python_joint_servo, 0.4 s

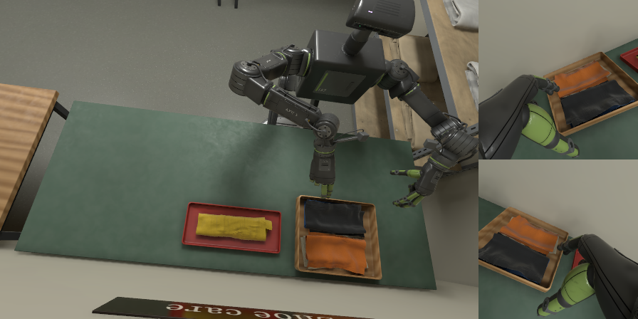R joints 121 37 -101 102 87 -63 76, 525 -70 251, 0 32 -95, 100 -1 -1, 96, tips 15 -10 124, 24 104 125, 7 104 126, -10 40 66, -21 39 60. L joints 79 48 -45 104 72 -90 53, 524 190 250, 1 -34 -94, -100 0 -1, 96, tips 15 10 124, 24 -103 125, 7 -105 126, -10 -40 66, -21 -39 60. Torso joints 380. Base. Camera 762 -414 1005, -34 4 -94, -10 99 8
right.servo_j([2.112, 0.652, -1.770, 1.779, 1.522, -1.100, 1.327])
right.gripper.move(0.096)
right.move_thumb(0.015, -0.010, 0.124)
right.move_index(0.024, 0.104, 0.125)
right.move_middle(0.007, 0.104, 0.126)
right.move_ring(-0.010, 0.040, 0.066)
right.move_little(-0.021, 0.039, 0.060)
left.servo_j([1.385, 0.835, -0.788, 1.815, 1.261, -1.565, 0.934])
left.gripper.move(0.096)
left.move_thumb(0.015, 0.010, 0.124)
left.move_index(0.024, -0.103, 0.125)
left.move_middle(0.007, -0.105, 0.126)
left.move_ring(-0.010, -0.040, 0.066)
left.move_little(-0.021, -0.039, 0.060)
torso.move(0.380)
base.move(0.000, 0.000, 0.000)

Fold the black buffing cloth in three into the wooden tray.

right.servo_j([2.142, 0.702, -1.757, 1.857, 1.535, -1.140, 1.346])
right.move_thumb(0.015, -0.011, 0.123)
right.move_index(0.024, 0.106, 0.125)
right.move_middle(0.006, 0.106, 0.125)
right.move_ring(-0.010, 0.041, 0.066)
left.servo_j([1.390, 0.871, -0.770, 1.889, 1.287, -1.603, 0.970])
left.move_thumb(0.015, 0.012, 0.123)
left.move_index(0.024, -0.106, 0.124)
left.move_middle(0.007, -0.107, 0.125)
left.move_little(-0.021, -0.039, 0.059)
